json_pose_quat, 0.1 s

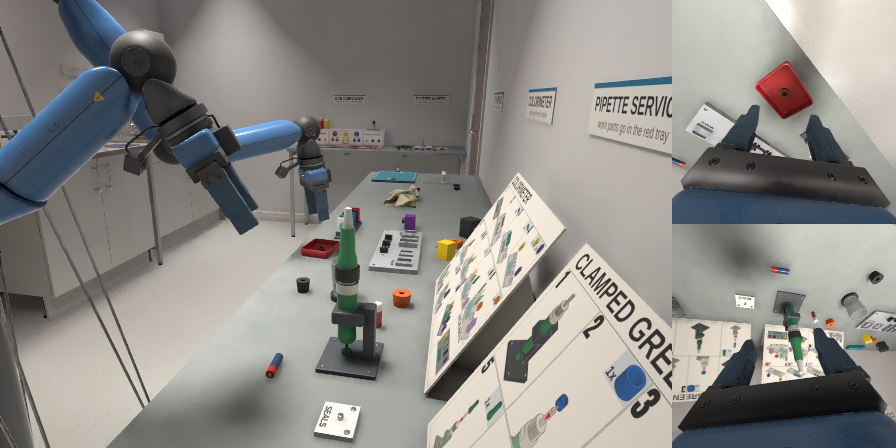R 448 -177 259, 50 6 -87, -11 99 0, 80. L 566 374 115, 13 4 -99, -32 95 -1, 67. Base. Camera 532 -776 414, 7 96 -28, 100 -7 0
{"right": {"position": [0.448, -0.177, 0.259], "rotation": [0.258, -0.051, 0.965, 0.015], "gripper": 0.080}, "left": {"position": [0.566, 0.374, 0.115], "rotation": [0.070, -0.161, 0.984, 0.009], "gripper": 0.067}, "base": [0.000, 0.000, 0.000]}

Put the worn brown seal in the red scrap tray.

{"left": {"position": [0.562, 0.373, 0.149], "rotation": [0.069, -0.162, 0.984, 0.009], "gripper": 0.079}}
